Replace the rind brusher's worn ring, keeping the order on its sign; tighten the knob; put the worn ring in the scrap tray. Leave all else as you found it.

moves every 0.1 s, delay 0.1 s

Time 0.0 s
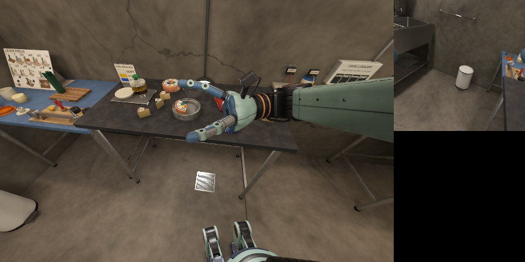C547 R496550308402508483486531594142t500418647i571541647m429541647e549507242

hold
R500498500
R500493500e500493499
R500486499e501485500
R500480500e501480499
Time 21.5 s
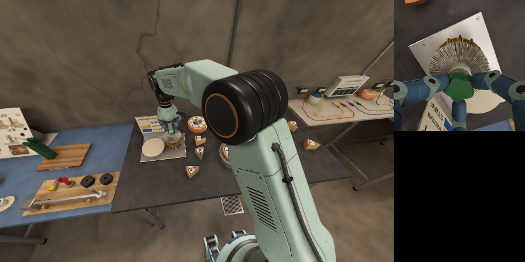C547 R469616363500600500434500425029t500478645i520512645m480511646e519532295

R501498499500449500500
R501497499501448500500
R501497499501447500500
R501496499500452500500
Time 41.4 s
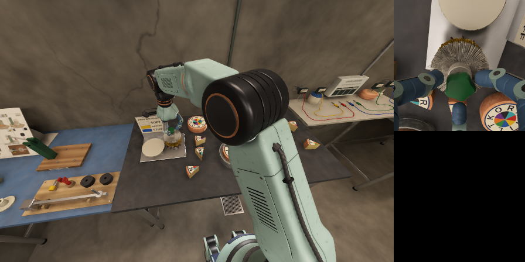C547 R469615363500600500520500598037t500474647i523513646m477513647e519532295

Rt500505500i496498500m504498500
Rt500501500i496498500m501500500
Rt500510496i488493495m513493494
R500501501500497500500t500520490i476486486m525485485
R500501500500479500500i477487486m524486486
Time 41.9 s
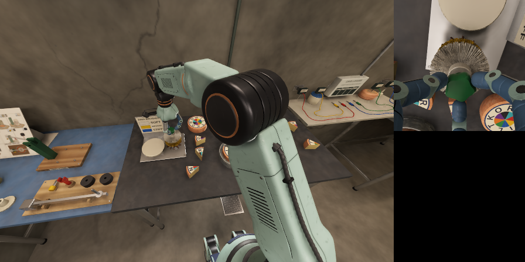C547 R469615363500600500518500598030t500477646i520512646m479512646e519532295

R500500500500460500500t500516493i482489490m520489490
R500499500500451500500i482489490
R500499500500450500500t500518492i479487488m523486487
R500500500500450500500t500521490i476485485m526485484
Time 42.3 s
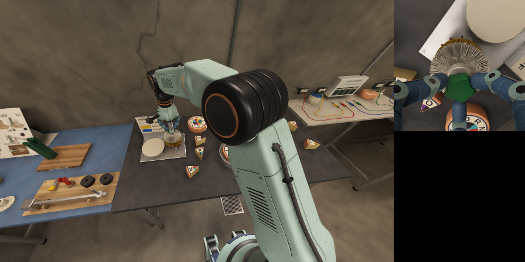C547 R469615363500600500453500588030t500478646i520512646m479512646e519532295

R500500500500451500500t500523488i473484483m529483482
R500499500500451500500i474484483
R500499500500450500500m528484482
R500499500500450500500
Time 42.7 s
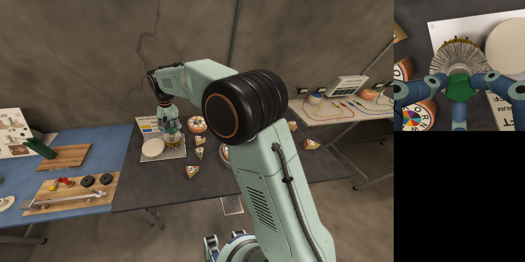C547 R469615363500600500409500542029t500478646i519512646m480512646e519532295

R500499500500450500500
R500499500500450500500
R500500500500449500500
R500500500500450500500
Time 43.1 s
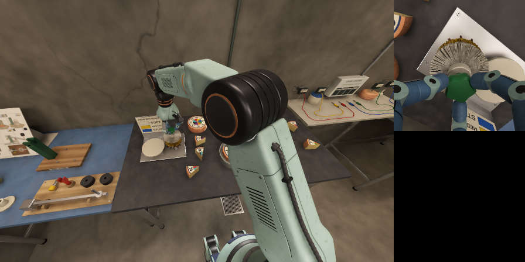C547 R469615363500600500409500459029t500478646i520511646m480512646e518532295

R500500500500450500500
R500500499500451500500
R500500499500449500500
R500499499500450500500
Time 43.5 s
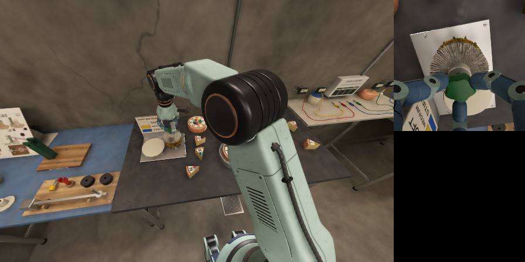C547 R469615363500600500461500408029t500478646i520511646m480512646e518532295

R500498499500449500500
R500498499500450501500
R500498499500453501500m527482482
R500499500500470500500
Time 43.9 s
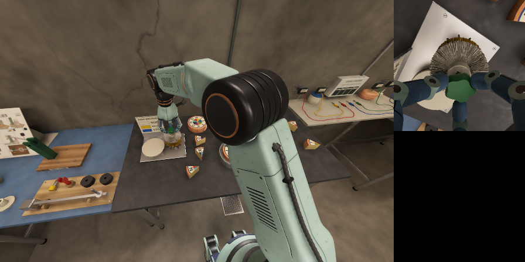C547 R469614363500600500526500403029t500478646i520511646m480512646e519532295

hold
Rt500520490i476486485m525484485
Rt500519491i477487487m524485486
hold
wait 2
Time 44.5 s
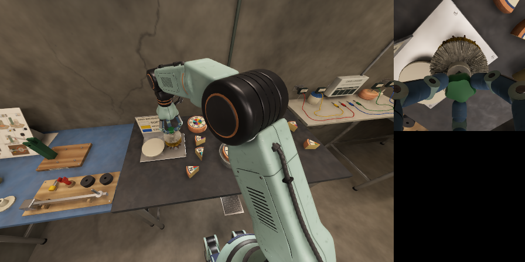C547 R469614363500600500541500409029t500478646i519512646m480512646e519532295

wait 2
R500489499500501500500
R499480494500504500500
R496480477500515500500
R493487460500526500500
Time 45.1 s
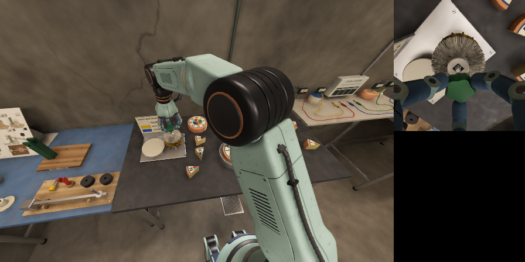C547 R469609361500600500536500407029t500478646i519512646m480512646e519530294

R491494450500533500500t500520490i476486485m525484484
R491501447500535500500t500522489i474484483m527482482
R491504447499536500500
R491506447499537500500t500523488
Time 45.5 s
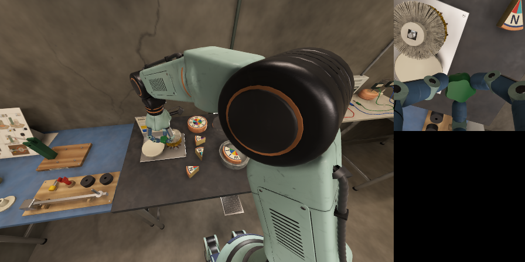C547 R465607339500600501488501401029t500478646i519511645m480512646e523521281

R491511449499538500500
R491516451499539500500
R492524457499538500500
R493532464499538500500
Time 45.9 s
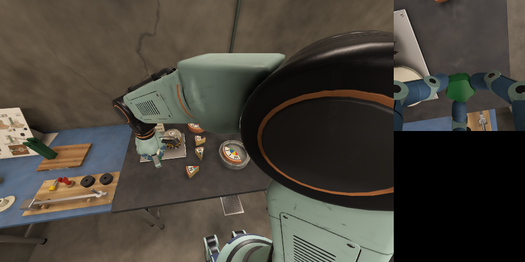C547 R461613317500600501436500423029t500478646i519511645m480512646e525516272

R495539474499535500500
R497542482499531500500
R499544490499527500500
R500544495500523501500
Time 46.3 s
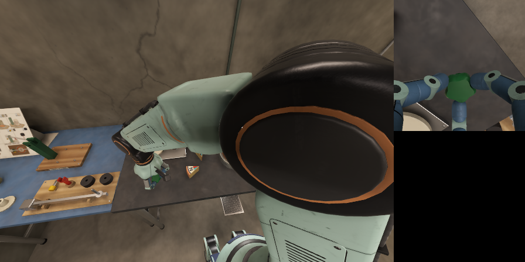C547 R459630307500600500407500463029t500478646i519511645m480512646e521517271

R500540498500519501500
R500533500500515500500
R500524500500509500500
R500516500
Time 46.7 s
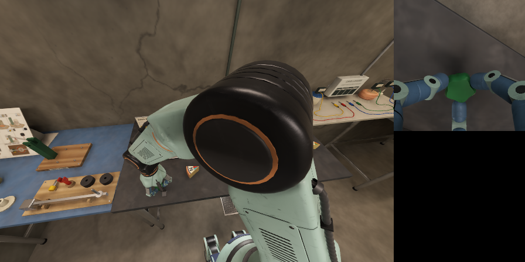C547 R459648306500600500401500490029t500478646i519511645m480512646e512524277

R501507500
R501502500
Ri473484482m528482481
hold
Rt500518491i479487487m522485487
Rt500506498i492495497m508495497
R500501500t500499500i501500500m499500500
Rt500497500i503502500m497502500
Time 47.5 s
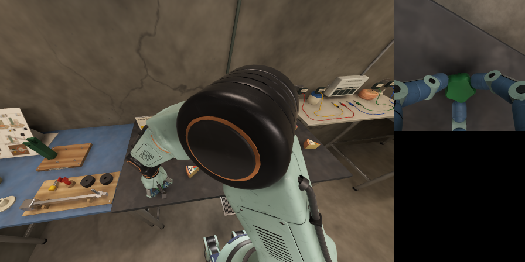C547 R459649306500600500401500490031t500477646i520512646m479512646e512524277

Rt500495500i504502500m496502500
Rt500489500i509505500m491505500
hold
Ri506503501m495503501
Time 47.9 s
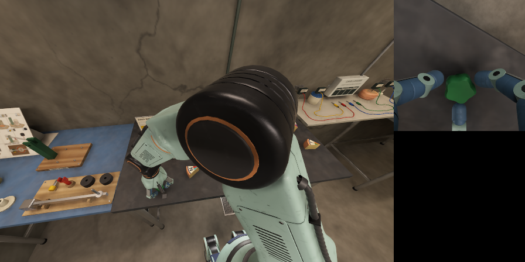C547 R459650306500600500401500490049t500467646i527516646m471516646e511524277

Rt500498501
R500494500
R500484500t500501500
R500471500
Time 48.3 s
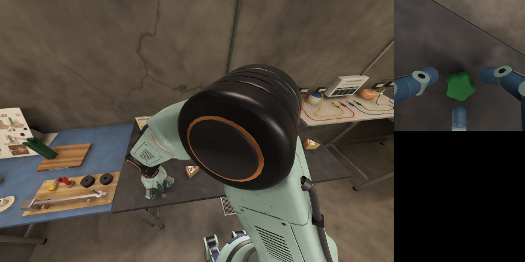C547 R459646306500600500401500490054t500465647i530517647m470517647e513523276

R500458502
R501452506
R502451511
R503454520
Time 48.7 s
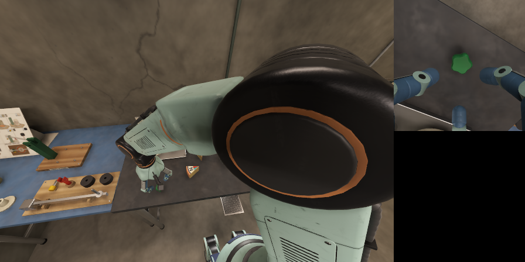C547 R460627309500600500401500490053t500466646i530517647m470517647e522517271

R505459530
R506468538
R507476545
R508484549
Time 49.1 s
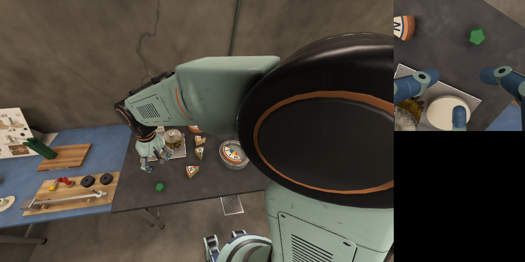C547 R462613322500600500401500490053t500466646i530517647m470517647e525516272

R509492550
R509495552
R509496552
R509498551
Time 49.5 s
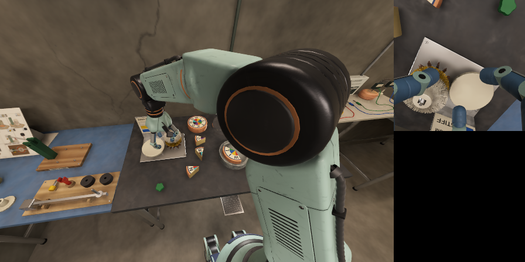C547 R466609346500600499401500490053t500466646i530517647m470517647e522523285

R509502549
R507508538
R504514522
R501513508
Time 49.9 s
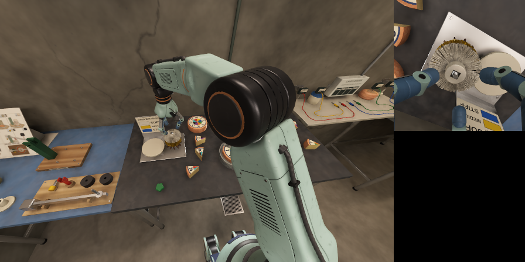C547 R469612363500600499401500490053t500466646i530517647m470517647e519531294

R500507501
hold
hold
R500509500t500504500i496498500m505497500
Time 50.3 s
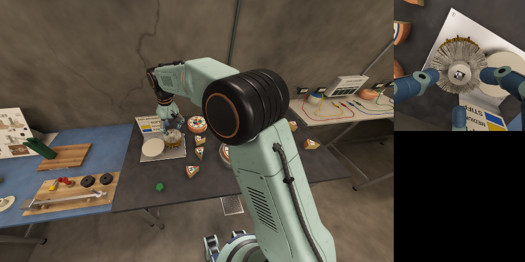C547 R469613363500600500401500490053t500466646i530517647m470517647e519532295

R500519500
R500522500t500504500i496498500m505497500
R500519500t500504500i496498500m505497500
R500511500t500504500i496497500m505497500
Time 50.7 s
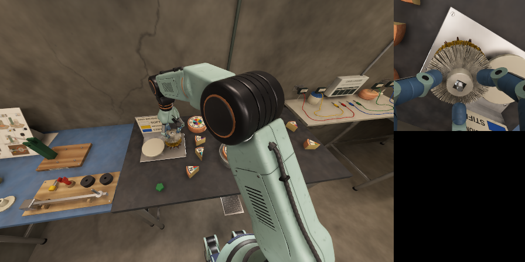C547 R469622363500600500401500490043t500471646i526515647m475514647e518533296

Rt500504500i496497500m505497500
Rt500504500i496497500m505497500
Rt500504500i495498500m505497500
Rt500504500i495498500m505497499
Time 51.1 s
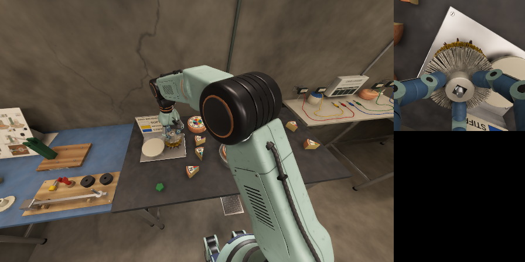C547 R469622363500600500401500490032t500475646i521512647m480511647e518534297

Rt500504500i499500500m501500499
Rt500509496i487493494m514492493
Rt500520490i474485484m527485483
Rt500521489i472484482m529483481
Rt500518491i475486485m526485484
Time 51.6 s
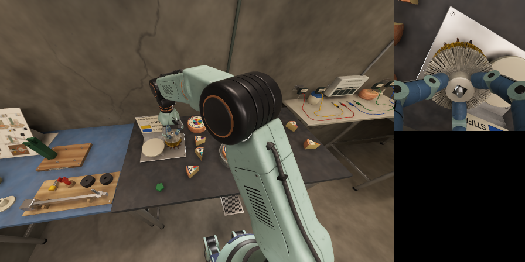C547 R469622363500600500401500490028t500478646i519511646m481511647e518534297

Ri476486485
hold
R500498500
R500489500
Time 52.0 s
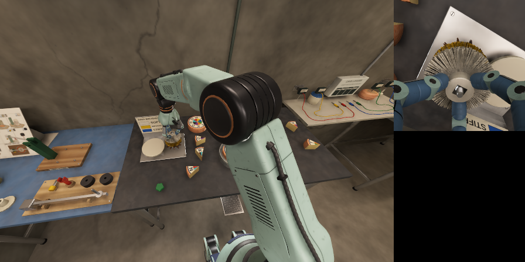C547 R469622363500600500401500490027t500478646i519511646m482510646e518534297

R500477499
R500464495
R499458489
R496470472
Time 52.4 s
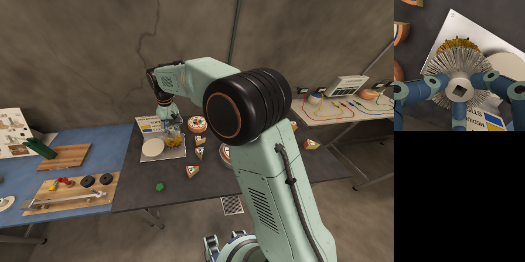C547 R469608361500600500401500490027t500478646i519511646m482510646e520529292

R494491456t500519490i474485484m527485483
R493505449t500522489i471483481m530483480
R494514451t500525486i469481477m533482476
R495525459t500526486i467480476m534481475
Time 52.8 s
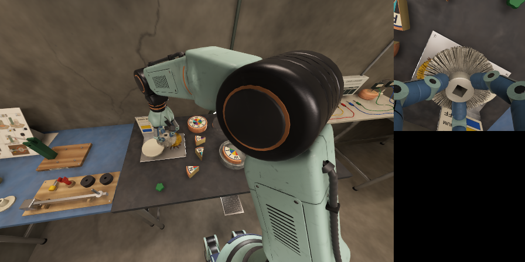C547 R466609341500600501401500490027t500478646i519511646m482510646e523521281

R496535468
R497541479
R498545486
R499545492
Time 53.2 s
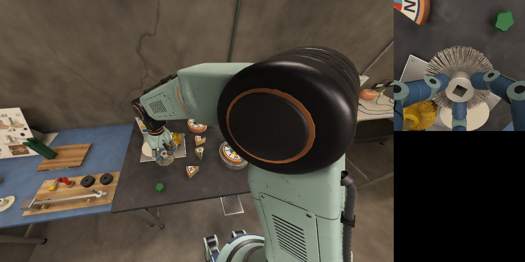C547 R465624331500600500401500490027t500478646i519511646m482510646e522520279

R500544496
R501539499
R500533500
R500525500
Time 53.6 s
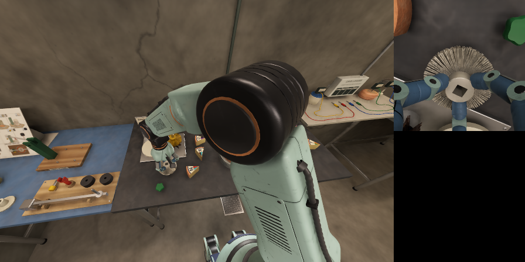C547 R465642329500600500401500490027t500478646i519511646m482510646e517525284

R500516500
R501507500t500523487i470482478m531483478
Rt500518491i476485485m525486485
hold
